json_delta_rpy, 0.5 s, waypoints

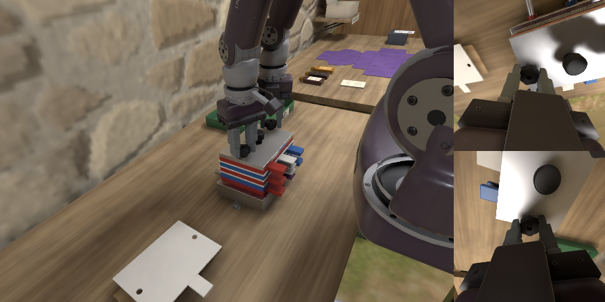R 394 -122 969, 0 0 -100, 89 46 0, 31. L 393 22 970, 0 0 -100, -46 -89 0, 32. Base. Camera 109 478 1324, 49 -67 -56, -83 -55 -6

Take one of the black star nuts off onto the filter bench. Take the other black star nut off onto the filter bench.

{"right": {"position": {"x": -0.4, "y": -0.1, "z": 2.7}, "rotation": {"roll": 0.2, "pitch": 0.1, "yaw": 47.0}, "grip": 0.00}, "left": {"position": {"x": -0.7, "y": 0.9, "z": 2.3}, "rotation": {"roll": 0.4, "pitch": 0.1, "yaw": 47.0}, "grip": 0.00}, "base": {"forward": 0.1, "left": 0.0, "turn_left": 0.0}}
